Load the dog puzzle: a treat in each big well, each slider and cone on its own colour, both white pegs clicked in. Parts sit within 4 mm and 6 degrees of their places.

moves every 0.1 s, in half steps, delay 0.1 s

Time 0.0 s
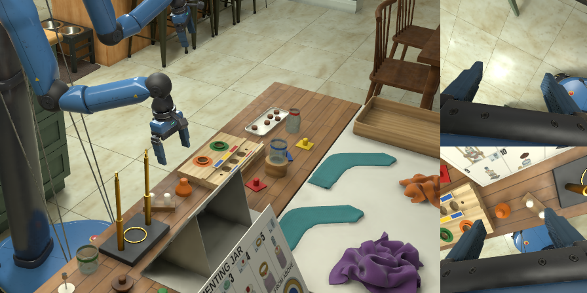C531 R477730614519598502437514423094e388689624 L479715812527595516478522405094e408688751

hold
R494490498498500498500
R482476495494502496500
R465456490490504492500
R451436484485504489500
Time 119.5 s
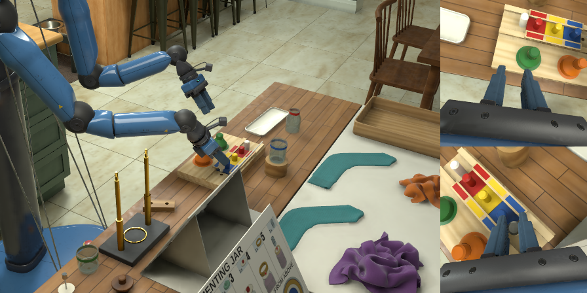C531 R517759651557578527544500410019e404707625 L502745713554580473455500411027e394720725

R500522500
R500518500
R500518500
R500526500
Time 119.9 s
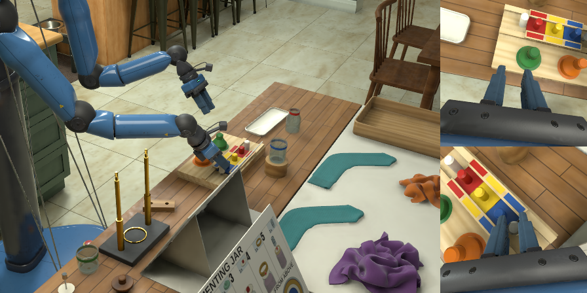C531 R517762651557578528544500410019e405707625 L502745713554580473455500411027e394720725

R500536500500500502500
R500542500
R500544498
hold
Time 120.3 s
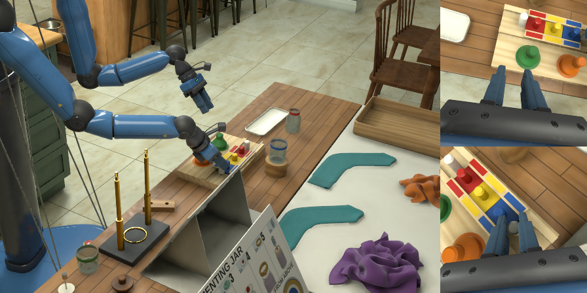C531 R517764651558577528544500410020e406706625 L502745713554580473455500411027e394720725

hold
R498518498
R498516498
R498512498
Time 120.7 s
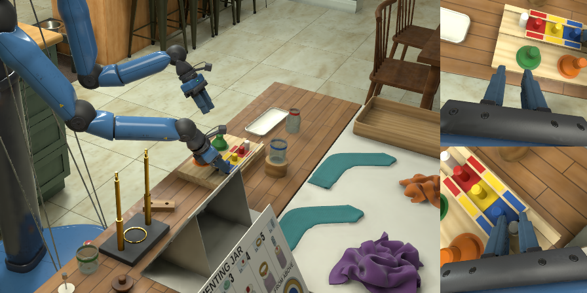C531 R517766651558577528544500410019e406706625 L502745713554580473455500411027e394720725

R498508498
R498502498
R498498498
hold
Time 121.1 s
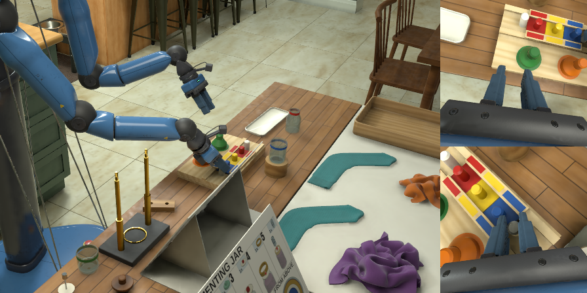C531 R517765651557577528544500410019e405707625 L503745713554580473455500411027e394720725

hold
R498498498498500502510
R498498498498500502509
hold
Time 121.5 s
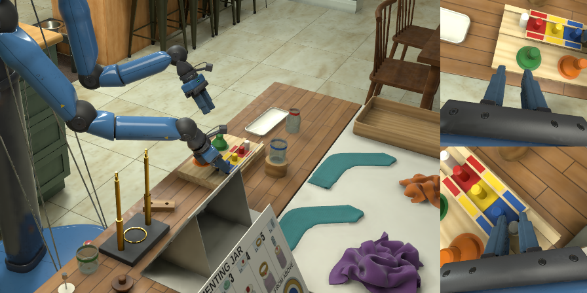C531 R517765651557578528544500410025e406706625 L503745713554580473455500411027e394720725

R498498498500500500500
hold
hold
hold
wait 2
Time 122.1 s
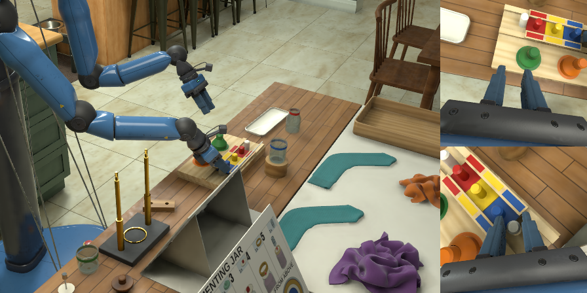C531 R517765651557578528544500410028e405706625 L503745713554580473455500411027e394720725

R492484497 L500500500500500500540
R481466492 L500500500500500500540
R471448485 L498498500500500500540
R462432481500500500540 L498498500500500500540
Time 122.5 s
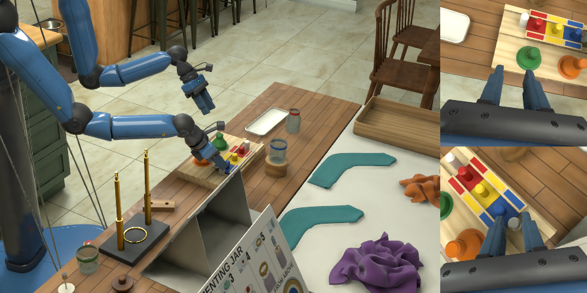C531 R513758649557578528544500410028e400709624 L503745713554580473455500411047e394720725

R458418480500500500540 L498498500500500500540
R454416478500500500540 L500500500500500500532
R441432471500500500540 L500500500
R431452466500500502540
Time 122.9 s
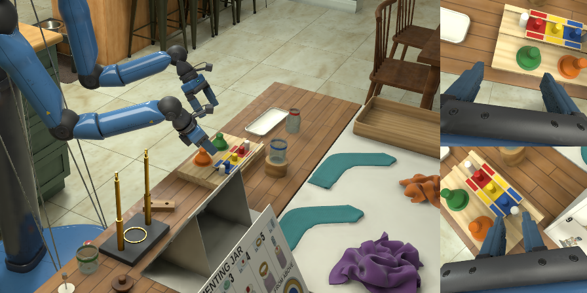C531 R504743645557577527544500410031e394713623 L502745713554580473455500411094e394720725

R427464464500500502540
R429470466500500500540
R445476473500500500527
R466480483
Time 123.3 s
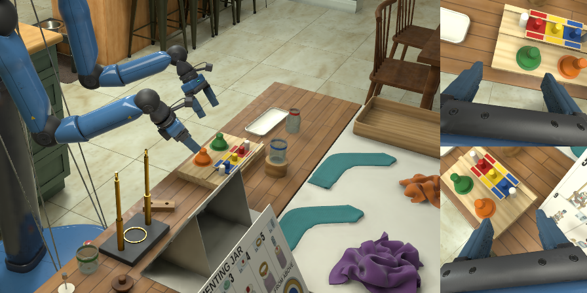C531 R487734637557577527543500410074e379718620 L502745713554580473455500411094e394720725

R485490493
hold
hold
hold
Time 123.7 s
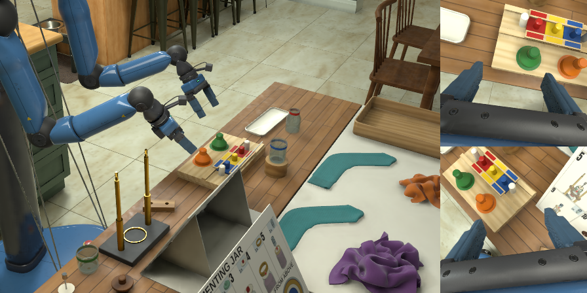C531 R485733636557578527543500410094e378718620 L503745713554580473455500411094e394720725

hold
hold
hold
hold
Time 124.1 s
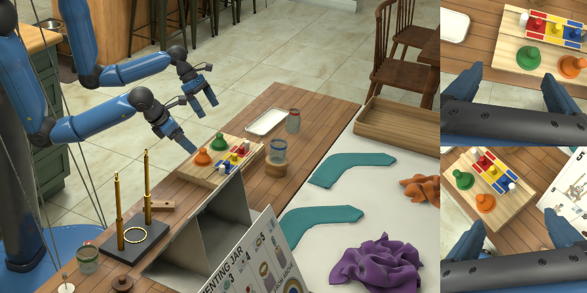C531 R485733636557578527543500410094e378718620 L502745713554580473455500411094e394720725

hold
hold
hold
hold
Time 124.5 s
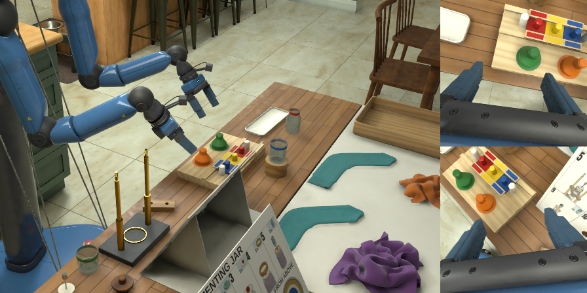C531 R485733636557578527543500410094e378718620 L502745713554580473455500411094e394720725

done
